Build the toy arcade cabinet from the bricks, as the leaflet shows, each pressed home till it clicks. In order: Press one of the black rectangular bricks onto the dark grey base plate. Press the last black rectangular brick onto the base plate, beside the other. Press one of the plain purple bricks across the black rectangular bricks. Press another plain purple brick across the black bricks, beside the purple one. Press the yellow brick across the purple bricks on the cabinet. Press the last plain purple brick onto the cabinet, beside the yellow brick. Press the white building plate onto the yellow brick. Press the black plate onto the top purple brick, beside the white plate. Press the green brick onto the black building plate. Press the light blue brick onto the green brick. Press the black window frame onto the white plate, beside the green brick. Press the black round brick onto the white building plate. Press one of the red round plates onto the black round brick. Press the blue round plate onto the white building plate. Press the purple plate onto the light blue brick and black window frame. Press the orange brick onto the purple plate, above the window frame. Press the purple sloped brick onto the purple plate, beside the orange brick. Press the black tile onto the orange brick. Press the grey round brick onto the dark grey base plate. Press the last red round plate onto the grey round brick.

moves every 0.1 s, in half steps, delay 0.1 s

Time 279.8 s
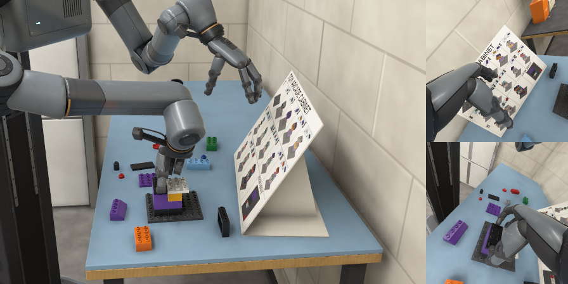C523 R473637506478598499497500600035t517511612i527580612m506545563r486543556e409563456 L513593543499600500408500540096t517513622i529394623m506393625r482393621e454589622

R498504496
R500504496
R502504496
R502504498
R502504500
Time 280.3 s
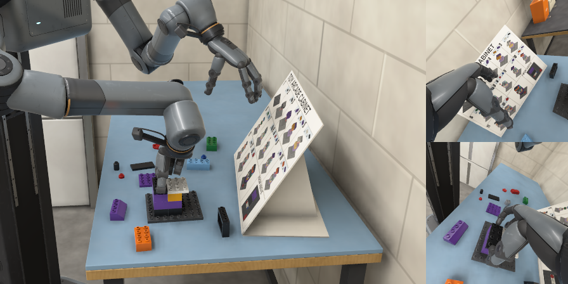C523 R474637506478598499497500600035t517512612i527580612m506545563r486543556e409563456 L513593543499600499408500540096t517513622i529394623m506393625r482393621e454589623

hold
R498504500
R498510500
R498516500498500500500
R496522500
R494528500498498500500
R492532498t502531492i498473489
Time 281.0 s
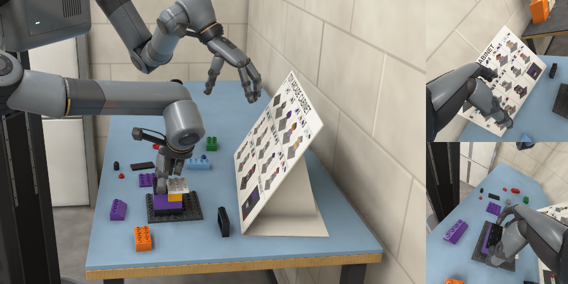C523 R474638506479598497497502600035t518511612i527580612m506545563r486543556e409564457 L513593543500600499408500540096t517513622i529394623m506393625r482393621e454589622

R490534498498500502500
R490534498498500502500
R490534498498500502500
hold
hold
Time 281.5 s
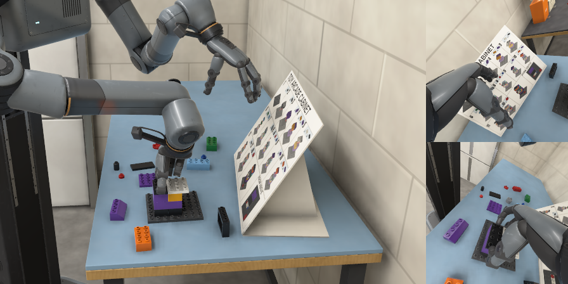C523 R473638506480598495497505600036t517510611i527580611m506545563r486543556e409564457 L513593543500600499408500540096t517513622i529394623m506393625r482393621e454589623

hold
Lm500501500
Lm500515500r501508501
Lm500547486r503537497
Li500501500m500555466r505562472
Lm500541455r504554453
Lm500518465r501527452
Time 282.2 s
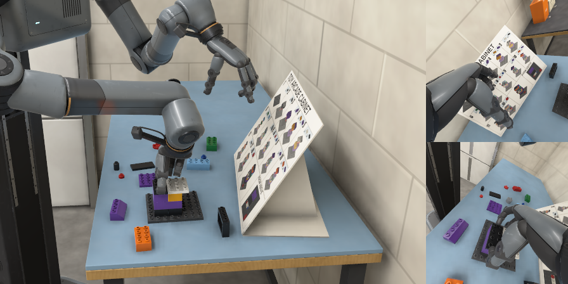C523 R473638506479598495497505600036t517510611i527579610m506545563r486543556e409564457 L513593543500600499408500540076t517513622i529395624m506446601r487446606e454589623

Lm500505483
Lr500500490
Lr500499497
R492524494t501517498i499486497 L504506506500508500500t500495501i499509501
R492510494t500499500i500499500 L501514522500524500500r500500499
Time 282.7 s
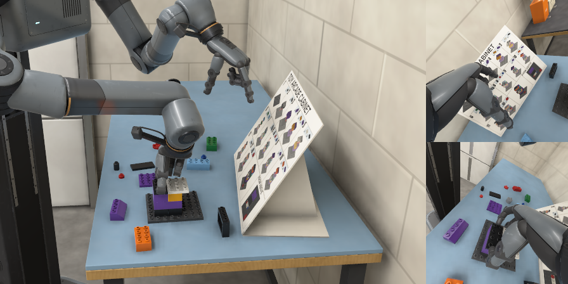C523 R473638506479598495497505600036t517510611i527579610m506545563r486543556e409564456 L513593543500600499409500541071t517513622i529396624m506456575r487460567e453589624

R492502496t500499502i500501502 L495532542502534500500t500496501
R494502496t500497503i500502503 L490552560502540500500t500496501
Rt500497504i500503504 L486566570500542500500t500495501
Rt500497504i500503505 L486572574500538500500
R498488500500500498500t500494508i500509512m500499504r500499504 L488572574500536500500
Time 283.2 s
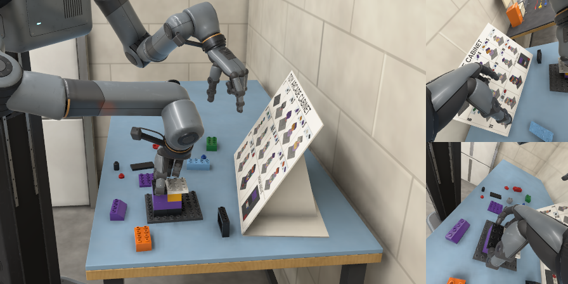C523 R472638506478598495497504600041t517507614i527583614m506545563r486543556e408564456 L511606558500600500428500569058t517505624i528404625m506456575r487460567e442587645

R498464498500502496500t500492509i501512511m500500506r500497506 L488572574500534502500
R492448484502516494500t500495506i500507506m500501507r500498507e463472463 L488572576500534502500
R479444461502538492500m500500506r500499506 L486570578500532500500
R466446439502552492500i500498499m500499505r500500504 L484566578500532500500
R458450425502556492500m500499504r500500503 L484562576500532500500
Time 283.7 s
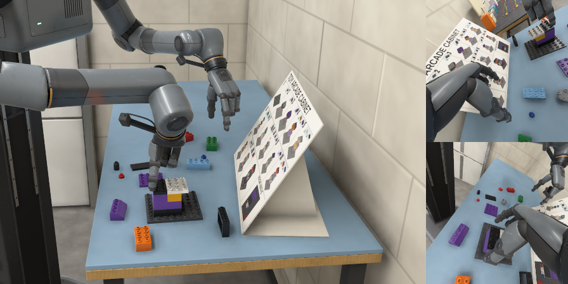C523 R470627500483599499516504599053t517500624i528594626m506544572r487540565e393556445 L508626579500600500453500588057t517503624i528404625m506456575r487460567e432577663

R456456421500554494500 L488554574500528500500
R458460419500550494500 L490546570500524500500e489472526
R458462419498548494500 L492534560500520500500e491478518
R456464417498548494500 L491522552502518500500e494480516
R454468417498544494500 L491512540502512502500
